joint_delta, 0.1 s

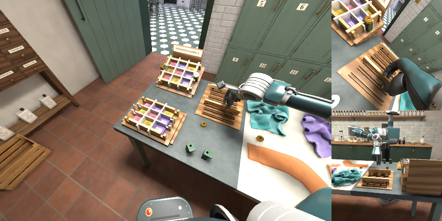R joints 110 80 -121 116 54 -62 69, 505 -361 94, -1 0 -100, 93 -37 -1, 21, tips 16 29 125, 24 65 125, 6 65 125, -10 40 66, -21 39 59. Torso joints 639. Base. Camera 128 -13 555, 63 -6 -78, -10 -99 0

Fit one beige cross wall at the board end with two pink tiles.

R479489504447493492544500t500500500i500500500m500500500r500500500l500500500
